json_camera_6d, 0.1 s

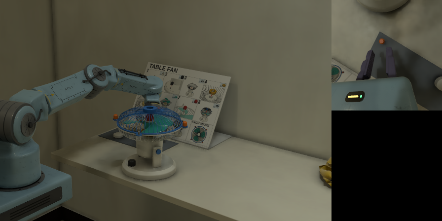R -51 94 1938, 2 95 -30, -100 0 -7, 29. Camera 735, 2 -95 -30
{"arm": {"position": [-0.051, 0.094, 1.938], "rotation": [0.072, -0.304, -0.950, -0.997, 0.000, -0.075], "gripper": 0.029}}

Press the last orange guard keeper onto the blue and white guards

{"arm": {"position": [-0.050, 0.096, 1.939], "rotation": [0.079, -0.301, -0.950, -0.997, 0.001, -0.083], "gripper": 0.029}}
